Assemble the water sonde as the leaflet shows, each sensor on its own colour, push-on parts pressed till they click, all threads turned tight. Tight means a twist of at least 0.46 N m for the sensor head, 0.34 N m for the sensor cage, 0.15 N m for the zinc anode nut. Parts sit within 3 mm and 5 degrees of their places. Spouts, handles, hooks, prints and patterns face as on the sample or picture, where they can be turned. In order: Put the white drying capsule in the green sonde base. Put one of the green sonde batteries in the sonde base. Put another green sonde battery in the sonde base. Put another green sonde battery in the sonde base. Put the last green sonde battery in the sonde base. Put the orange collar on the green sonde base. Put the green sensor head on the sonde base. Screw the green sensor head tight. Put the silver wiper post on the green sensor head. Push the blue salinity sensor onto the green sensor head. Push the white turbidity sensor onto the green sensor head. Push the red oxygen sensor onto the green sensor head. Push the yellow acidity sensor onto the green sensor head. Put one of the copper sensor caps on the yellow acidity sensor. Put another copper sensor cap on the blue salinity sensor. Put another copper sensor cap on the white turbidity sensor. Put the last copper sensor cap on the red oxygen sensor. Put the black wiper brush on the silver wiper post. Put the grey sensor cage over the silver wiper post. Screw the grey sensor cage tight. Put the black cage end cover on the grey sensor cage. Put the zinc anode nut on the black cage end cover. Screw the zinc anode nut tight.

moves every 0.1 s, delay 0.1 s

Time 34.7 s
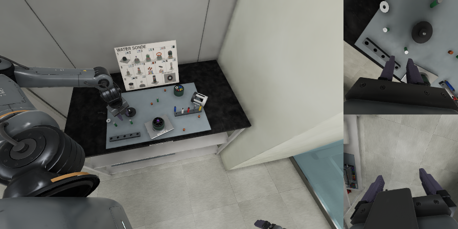C559 R605701214500600500559500419094e525655171 L427682350500600500568500573032e376572319 E555559

L457518501500498500500
L466521501e493500491
L477521501500499500500e498503498
Re500500500 L488519501e502504503
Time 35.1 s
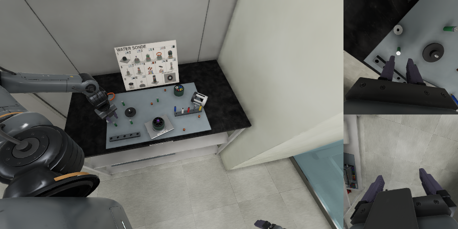C559 R605701214500600500559500419094e525654171 L410690350500600499567500575032e371570313 E555559

L495513501501499500500
hold
L500501500
hold
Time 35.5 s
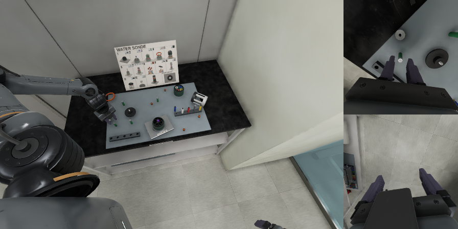C559 R605701214500600500559500419094e525655171 L408695350500600500566500575032e371571313 E555559

hold
L500509500
L500518500
L500517500e512501515
L500512500500500500468e511498514
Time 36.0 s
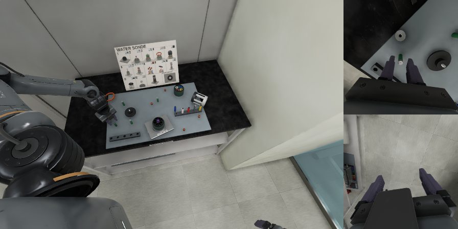C559 R605701214500600500559500419094e525655171 L408699350500600500566500575032e373572316 E555559

L500507500e508498509
Le504498506
L500500500
hold
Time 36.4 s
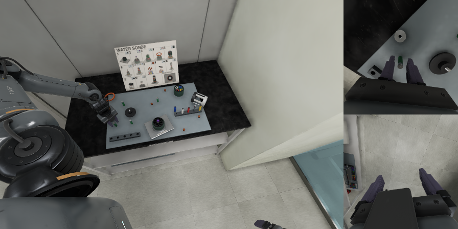C559 R605701214500600500559500419094e525655171 L408703350500600500566500575029e377571321 E555559

hold
hold
hold
hold
L501488500
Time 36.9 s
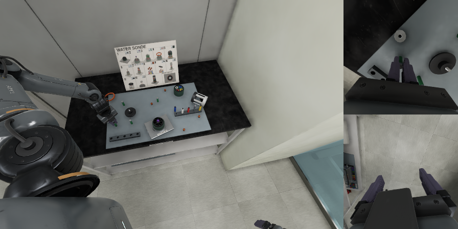C559 R605701214500600500559500419094e525655171 L408703350500600500566500575012e377571321 E555559

L503475500500498500500
L511467500499495500500
L523463500499493500500e492497489
L534466500500493500500
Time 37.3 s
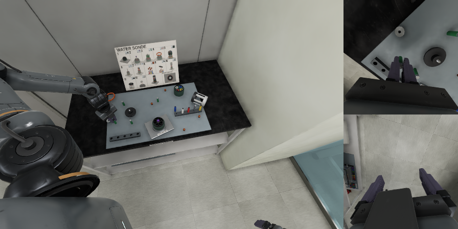C559 R604701214500600500559500419094e525654171 L411691350500600500562500579012e373568316 E555559

L541472499500493500500
L545477499500492500500
L547480500499492500500
L547484500499493500500
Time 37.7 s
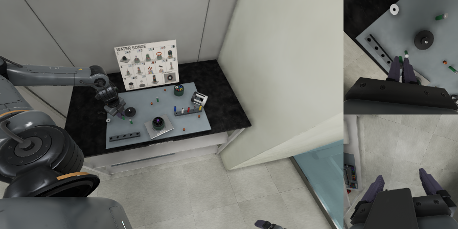C559 R605700214500600500559500419094e525655171 L429678350500600500552500585012e375569318 E555559

L548487500500493500500
L549490499500492500500
L549492499500492500500
L549496500500493500500
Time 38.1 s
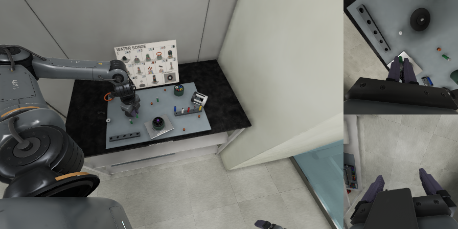C559 R605700214500600500559500419094e525655171 L451673350500600500542500591012e386571329 E555559

L548501500500493500500
L541507500500493500500e539504522
L531513499500494500500e533502516
L517515500
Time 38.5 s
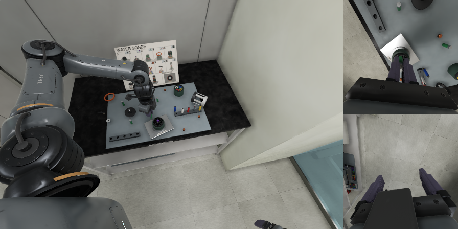C559 R605701214500600500559500419094e525655171 L470675350500600500532500595012e403575341 E555559

L505516500500499500500
L500510500
hold
hold
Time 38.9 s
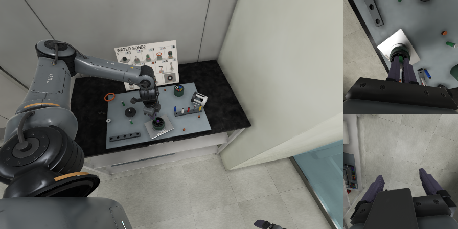C559 R605701214500600500559500419094e525655171 L473680350500600500530500595012e409576343 E555559

hold
L499505500
L499511500
L499512499
L500510499500500499500
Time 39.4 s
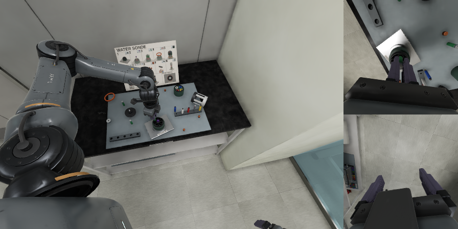C559 R605701214500600500559500419094e525655171 L473683350500600500530500595012e410577343 E555559

L500511500
L500514501
L500514500
L500511500
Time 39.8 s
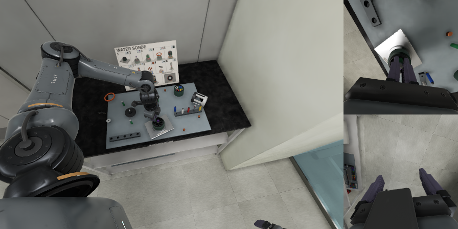C559 R605701214500600500559500419094e525655171 L473688350501600500530500595012e411579344 E555559

L500506500
L500502500
hold
hold
